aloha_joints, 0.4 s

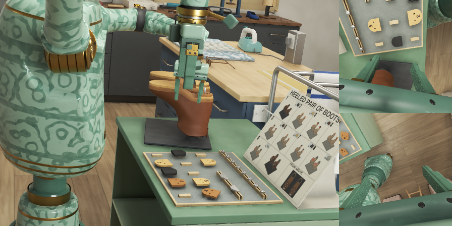R joints 13 130 10 121 164 -100 61, 319 -352 432, 0 0 -100, 0 -100 0, 110. L joints 94 59 -91 117 122 -108 -8, 418 270 222, -1 1 -100, -98 18 1, 66. Torso joints 368. Base. Camera 160 -1557 702, 11 95 -28, 99 -8 10
[1.634, 1.032, -1.589, 2.035, 2.135, -1.883, -0.146, 0.60, 0.221, 2.269, 0.176, 2.121, 2.861, -1.751, 1.062, 1.00, 0.368, 0.000, 0.000, 0.000]

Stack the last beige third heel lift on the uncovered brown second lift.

[1.438, 0.886, -1.594, 2.155, 1.913, -1.808, -0.431, 0.60, 0.220, 2.267, 0.176, 2.122, 2.859, -1.749, 1.062, 1.00, 0.368, 0.000, 0.000, 0.000]
